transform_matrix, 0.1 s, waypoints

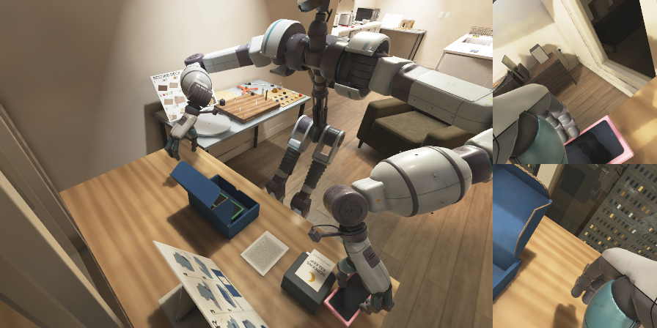R 612 -240 156, 0 0 -100, 100 2 0, 66, tips 21 15 153, 30 101 155, 6 101 154. L 625 547 127, -2 1 -100, -13 -99 -1, 49, tips 21 -25 153, 30 -93 154, 6 -96 155. Base. Camera 1031 522 751, -58 -54 -62, -70 71 4
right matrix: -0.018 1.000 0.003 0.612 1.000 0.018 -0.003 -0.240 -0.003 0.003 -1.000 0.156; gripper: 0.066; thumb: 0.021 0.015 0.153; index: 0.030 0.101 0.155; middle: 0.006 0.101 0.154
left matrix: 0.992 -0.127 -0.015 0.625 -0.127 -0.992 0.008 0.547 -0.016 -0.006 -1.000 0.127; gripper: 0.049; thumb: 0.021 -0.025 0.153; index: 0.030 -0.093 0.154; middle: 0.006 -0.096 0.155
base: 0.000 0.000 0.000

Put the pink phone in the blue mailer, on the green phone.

right matrix: -0.017 1.000 0.003 0.613 1.000 0.017 -0.003 -0.240 -0.003 0.003 -1.000 0.155
left matrix: 0.842 -0.539 -0.008 0.613 -0.539 -0.842 0.019 0.438 -0.017 -0.012 -1.000 0.139; gripper: 0.035; thumb: 0.025 -0.059 0.144; index: 0.030 -0.074 0.150; middle: 0.006 -0.084 0.152
base: -0.001 0.000 0.000
